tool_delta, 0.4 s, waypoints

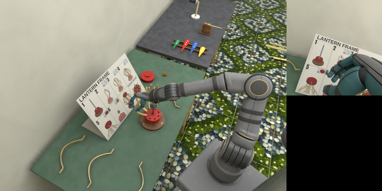R -40 807 599, -43 87 -23, -68 -15 72, 15, tips 13 26 104, 20 53 105, 6 53 106. Base. Camera 1066, 0 77 64, 100 0 0

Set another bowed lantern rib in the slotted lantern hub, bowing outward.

R533395617515465491499t500500500i500500500m500500500 B500500500
